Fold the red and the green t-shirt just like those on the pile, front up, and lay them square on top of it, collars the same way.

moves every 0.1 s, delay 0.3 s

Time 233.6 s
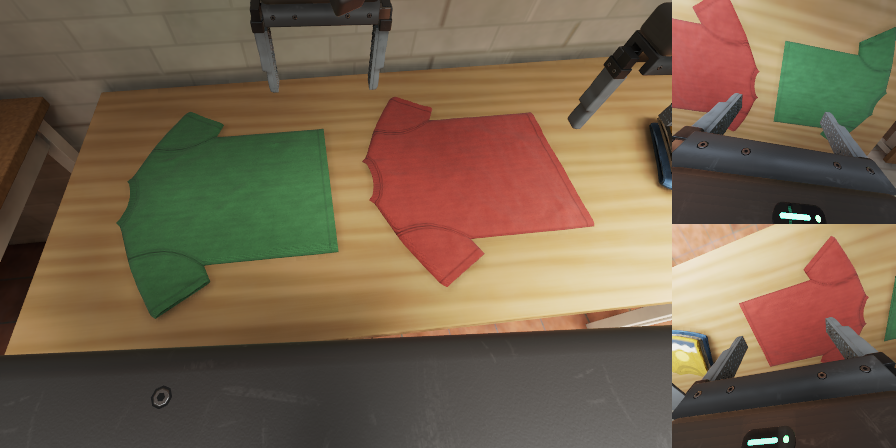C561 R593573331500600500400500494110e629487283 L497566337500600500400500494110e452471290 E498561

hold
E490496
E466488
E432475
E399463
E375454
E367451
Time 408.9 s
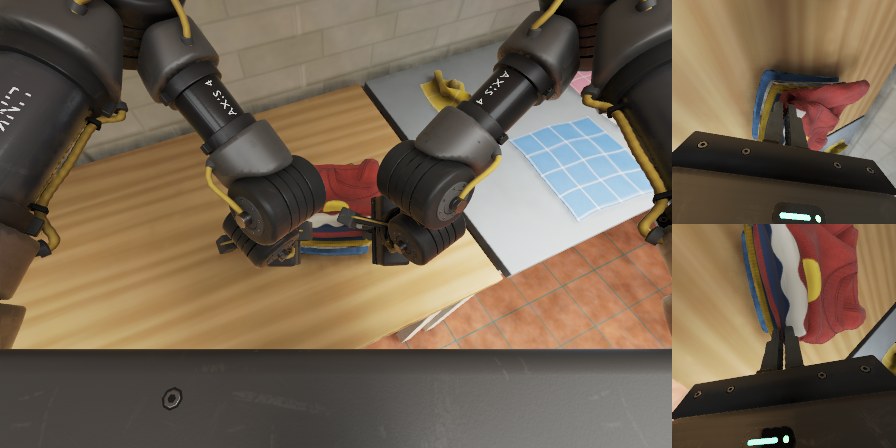C560 R516636326474586544497454588005e564537335 L482638326508588547497453588006e451536332 E500560

R499488512498500500500 L500488512498500500500
R500486514497500500500 L500486513497500500500
R500484515497500500500 L500484515497500500500
R499483516496500500500 L499483516497500500500
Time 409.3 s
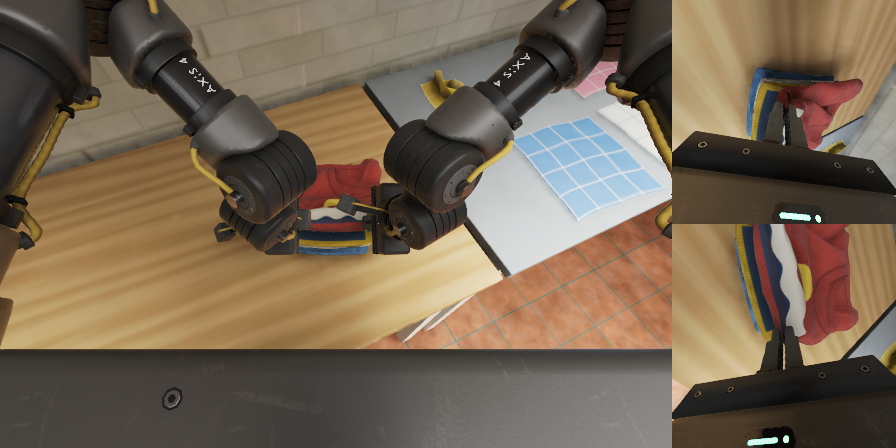C560 R516632330475587542497456590005e571533335 L482634330509589544497456590006e444531332 E500560

R499483516496500501500e519484494 L500483516496500500500
R500483517496500501500 L499483516496500500500
R500483517496500500500 L500483517496500500500
R500483517496500500500 L500483517496500500500
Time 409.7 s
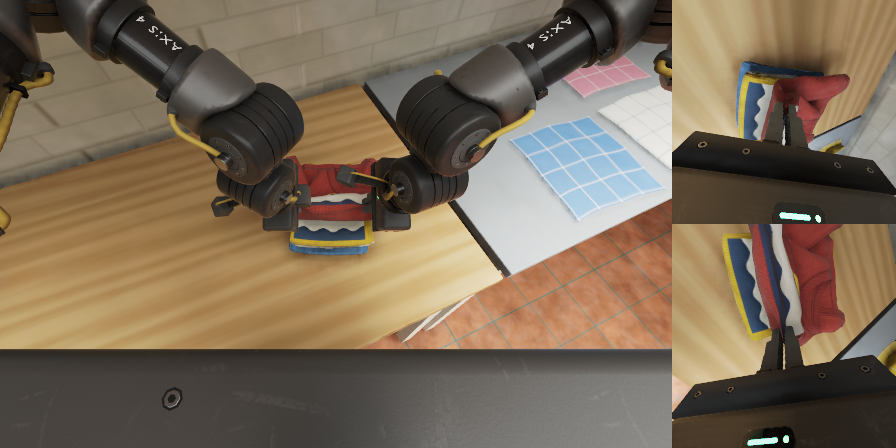C560 R516626336474589537497460592005e579527333 L482627336509591540497460592006e434525331 E500560

R499482517496500500500 L499482517496500500500
R499483516496500500500 L499483516496500500500
R499482516496500500500 L500483516496500500500
R500483516495500500500 L500483516496500500500
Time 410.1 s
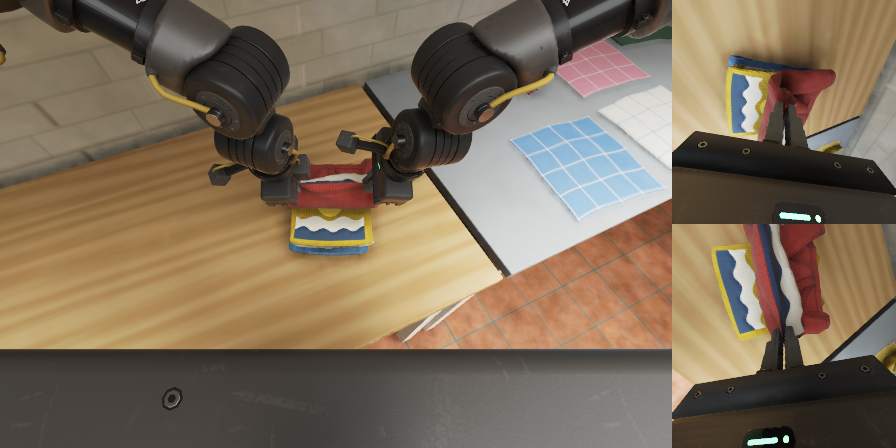C560 R516619343474591532497466594005e584522331 L481620343509594534497466594006e426521329 E500560

R500483517495500500500 L499483516495500500500
R500483517495500500500 L499483517495500500500
R500483518495500500500 L500483517495500500500
R500483517494500500500 L500483517495500500500e500489496
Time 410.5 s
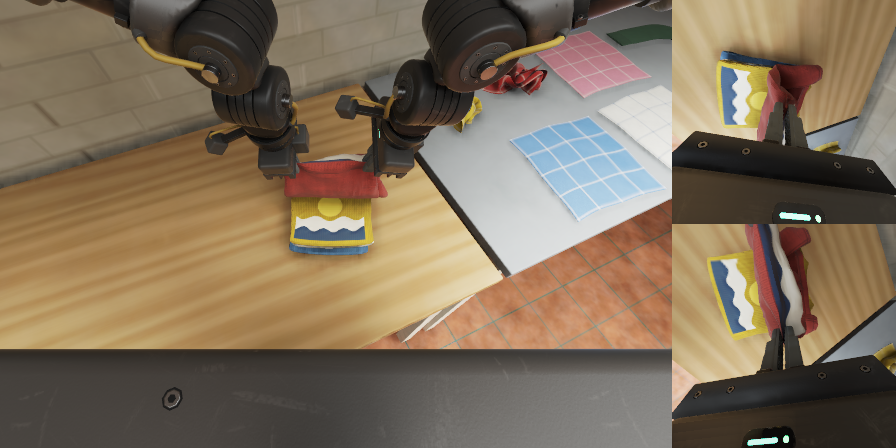C560 R515612350474593526496472596005e587518329 L481613349509595528497472596006e422517327 E500560

R500484517494500501500 L500483517495500500500
R500483517495501501500 L500483517495500500500
R500482517495501500500 L499483516494500500500
R499482516495500500500 L499482515494499500500
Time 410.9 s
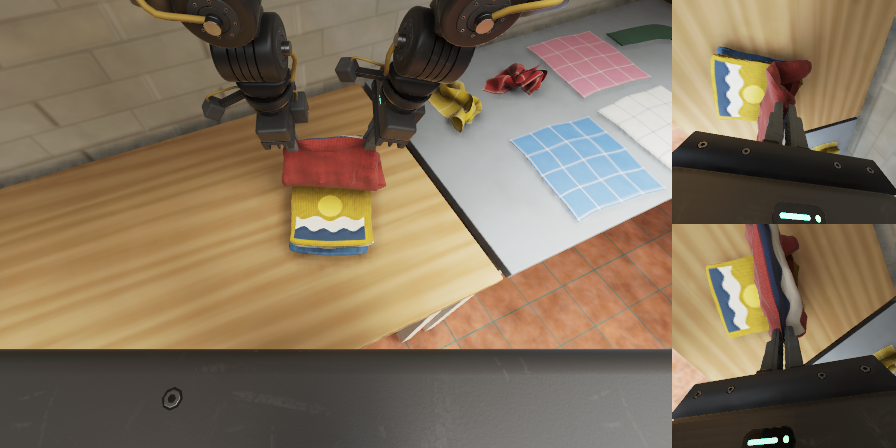C560 R515605357474595519496479598005e588515328 L481607356509597521497479598006e422513326 E500560

R499482515495500500500 L499482515495499500500
R500482514495500500500 L500482514495500500500
R500481513495500500500 L500481514495500501500
R500481513496500500500 L500480513496500501500
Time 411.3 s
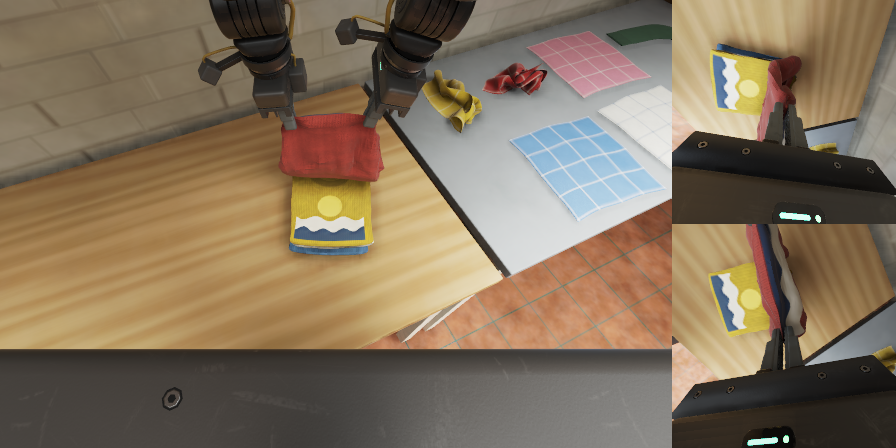C560 R515598363474596512497486599005e586513327 L481600363509599514497486599006e423511325 E500560

R500480513496500500500 L500479512496500500500
R500480512496500500500 L500480511496500500500
R499480511496500500500 L500481510496500500500
R500481510496500500500 L500481510497500500500
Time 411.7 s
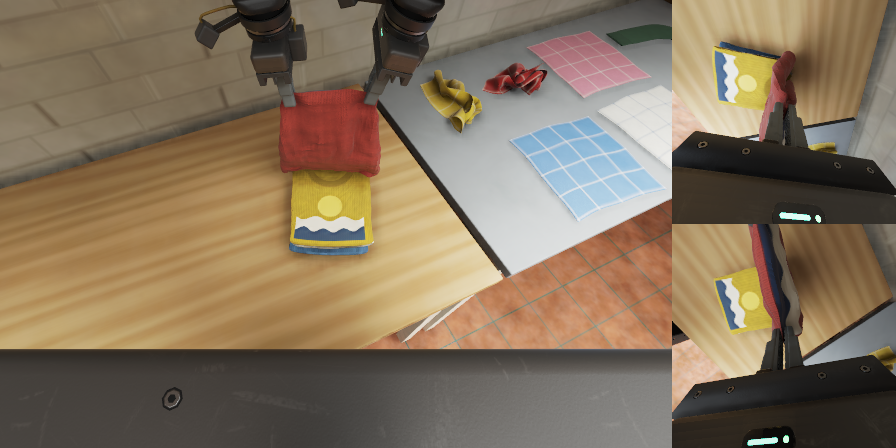C560 R515591369474596506497492600005e582510327 L480592368509599508497493600006e427508324 E500560

R500484508497500500500 L500483508497500500500
R500485506498500499500 L500486506
R500488505498500499500 L500489505498500501500
R500490504 L500490504498500500500
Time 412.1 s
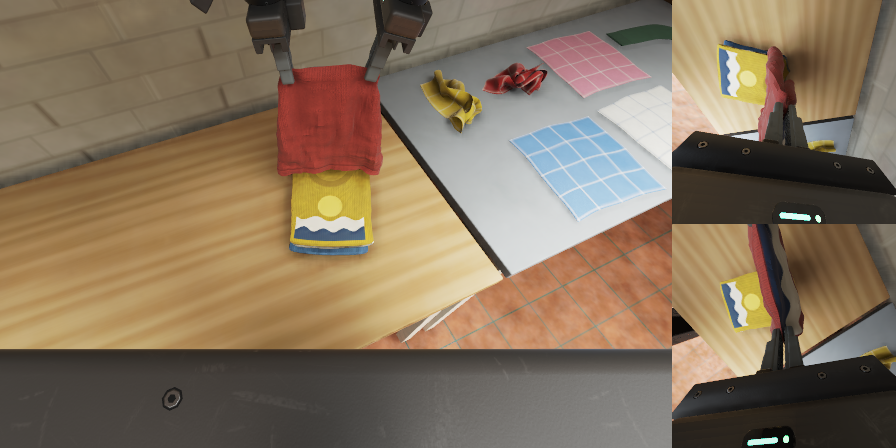C560 R515583373474596501497498600005e577506326 L480584372509600503497497600006e433505323 E500560

R500494502 L500493503
R500496501 L499496501
R500498500499500500500 L500498500
R500499500
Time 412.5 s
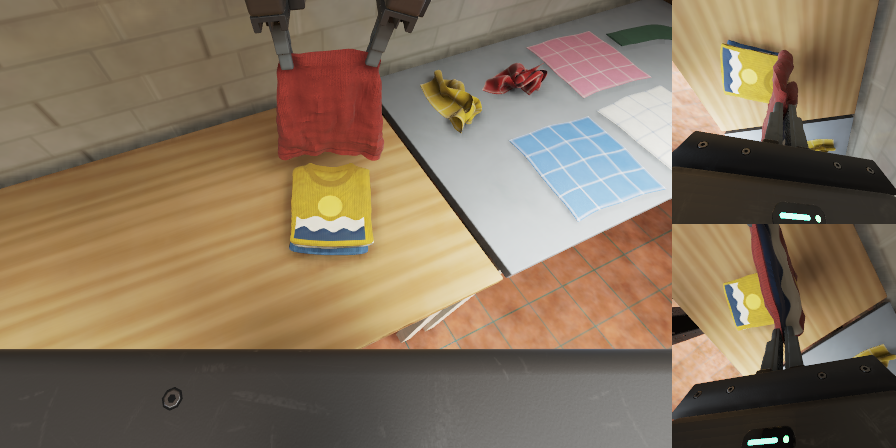C560 R515579374475597500497499600005e574504325 L480580374509600500497500600006e437503323 E500560

hold
hold
hold
hold
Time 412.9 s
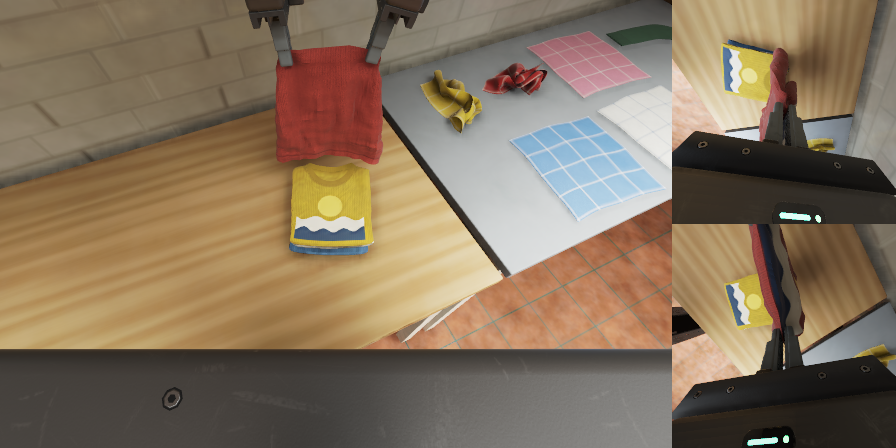C560 R515579375475597499497500600005e573504325 L480580374509600500497500600006e437503322 E500560

hold
hold
hold
hold
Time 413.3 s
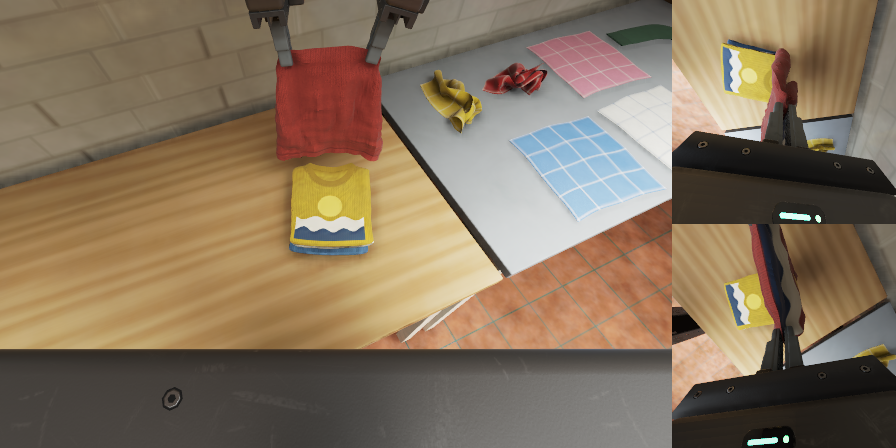C560 R515579375475597499497500600005e573504325 L480580374509600500497500600006e437503322 E500560

hold
hold
hold
hold
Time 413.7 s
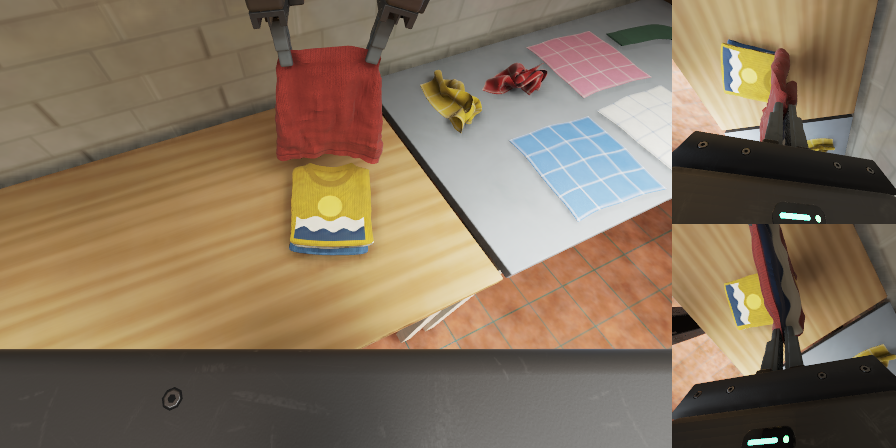C560 R515579375475597499497500600005e573504325 L480580374509600500497500600006e437503322 E500560

hold
hold
hold
hold
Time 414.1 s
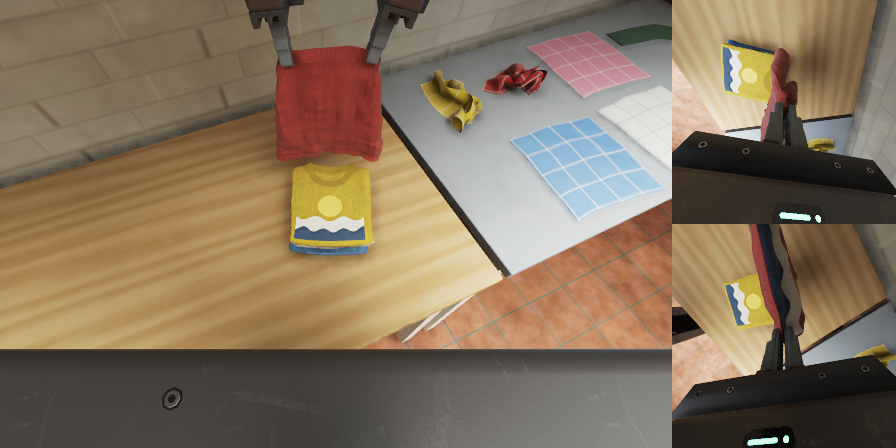C560 R515579375475597499497500600005e573504325 L480580374509600500497500600006e437503322 E500560

hold
R500500499 L500500498
R500499498 L500500497
R500499495 L500499495
R500498493 L500498493
R501498490 L500498490
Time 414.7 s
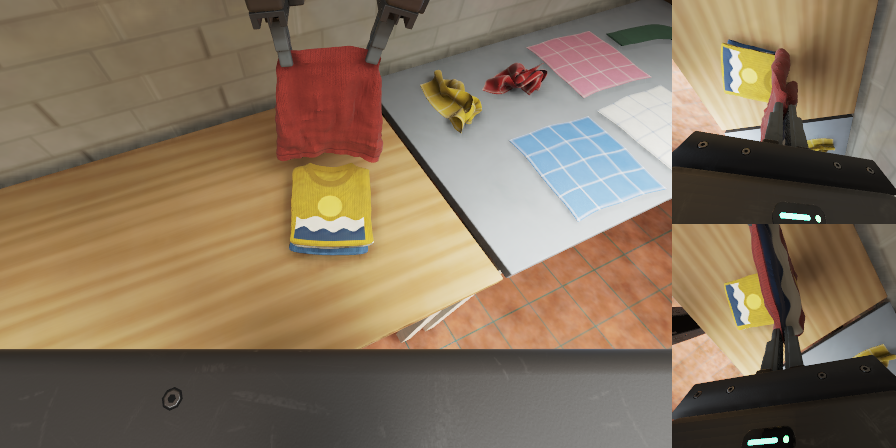C560 R515579374475597499497500600005e573504325 L480580373509600501497500600006e436503322 E500560

R501497488 L500498488e493493496
R501498485 L501498486
R501497483 L501497483
R501497481 L501496481
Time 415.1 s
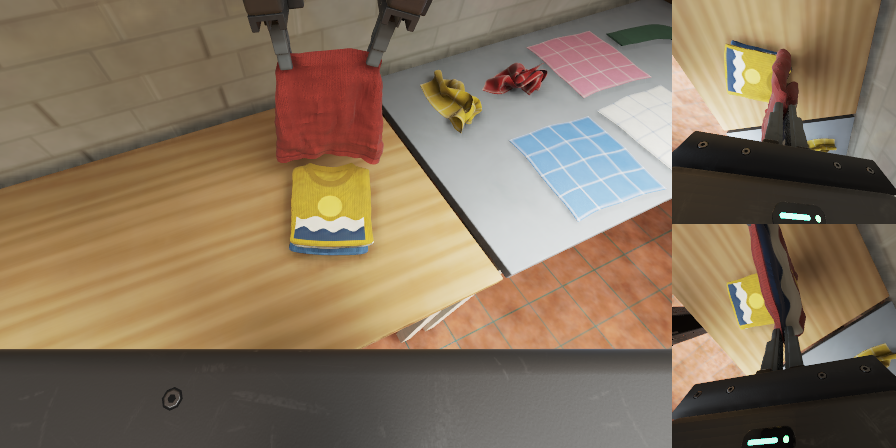C560 R515578371475597499497500600005e576503324 L481580370509600501497500600006e434502321 E500560

R501497479e514493494 L501496480
R501497479 L501497479499500500500
R502496479 L501497479
R502496479 L501496479
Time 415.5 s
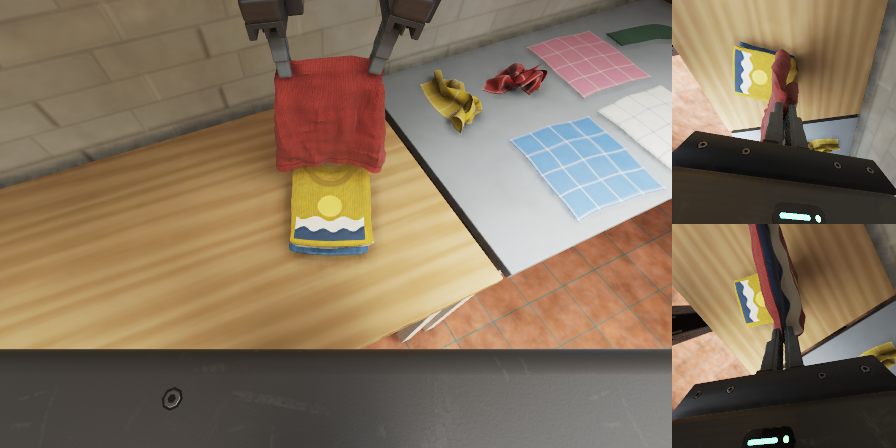C560 R515577364475597499497500600005e581502323 L481578363509600501497499600006e429499320 E500560

R501496479 L501496479
R501496479 L501496479
R501497479 L501497479
R501497480 L501497480
